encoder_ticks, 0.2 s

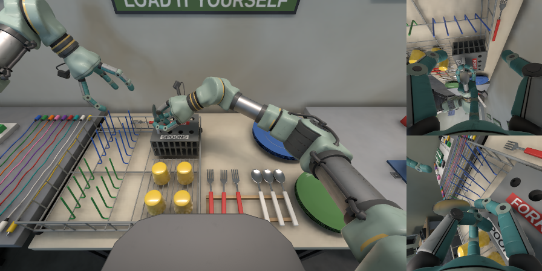R joints 72 12 -70 76 -93 58 -56, 559 166 919, 1 86 -51, 1 -51 -86, 13, tips 0 24 108, 9 4 144, -9 3 144. L joints 90 44 -65 68 -120 121 12, 597 288 1008, 8 -43 -90, 90 41 -11, 109, tips 0 63 147, 54 -31 147, -54 -31 147. Torso joints 280. Base. Head 0 46. Camera 108 2 1317, 69 0 -72, 0 -100 0
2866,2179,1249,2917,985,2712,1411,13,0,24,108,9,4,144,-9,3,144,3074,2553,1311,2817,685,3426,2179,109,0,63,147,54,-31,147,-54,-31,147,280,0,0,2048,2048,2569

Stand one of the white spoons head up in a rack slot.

2854,2177,1246,2910,985,2705,1400,0,0,24,108,3,3,142,-3,2,142,3074,2553,1311,2817,685,3426,2180,110,0,63,147,54,-31,147,-54,-31,147,280,0,0,2048,2048,2569
